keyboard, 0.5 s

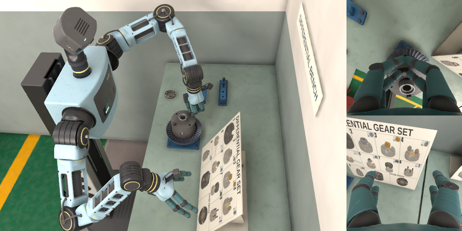R -35 963 506, 71 70 9, 12 0 -99, 112, tips 18 -66 131, 19 65 131, -19 65 132, -19 -66 131. L 6 1085 978, -1 100 0, 44 1 -90, 0, tips 18 8 129, 19 -5 128, -19 -12 131, -19 13 131. Base. Camera 1223, -6 75 66, 100 8 0

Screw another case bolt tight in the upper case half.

R> x1 L> a7 s18 e63 thumb 0 -3 -1 index 0 4 -2 middle 0 4 -2 ring 0 -4 -2
